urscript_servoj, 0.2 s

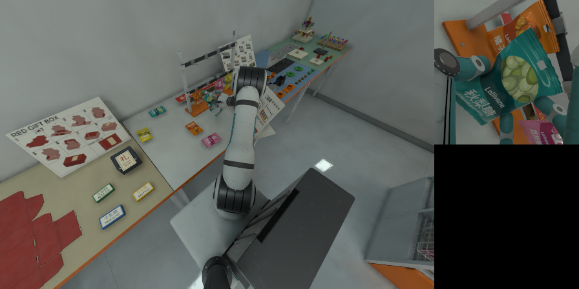R joints 53 51 91 95 57 -58, 638 -412 132, 90 20 -38, 27 -95 15, 68, tips 0 -42 147, 108 -35 133, 25 35 146, -25 34 146, -107 -35 134. Torso joints 643. Base. Camera -5 135 799, 42 -39 -82, -68 -73 0
servoj([0.9205, 0.8886, 1.5873, 1.6565, 1.0018, -1.0061])
rq_move(145)
set_thumb([0.000, -0.042, 0.147])
set_index([0.108, -0.035, 0.133])
set_middle([0.025, 0.035, 0.146])
set_ring([-0.025, 0.034, 0.146])
set_little([-0.107, -0.035, 0.134])
set_torso([0.643])
set_base([0.000, 0.000, 0.0000])

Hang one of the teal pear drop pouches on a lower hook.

servoj([0.9355, 0.9339, 1.5864, 1.8864, 1.0075, -0.9909])
rq_move(147)
set_thumb([0.000, -0.042, 0.146])
set_index([0.110, -0.036, 0.131])
set_middle([0.025, 0.034, 0.146])
set_ring([-0.024, 0.033, 0.146])
set_little([-0.108, -0.036, 0.133])
set_base([0.000, 0.000, -0.0001])
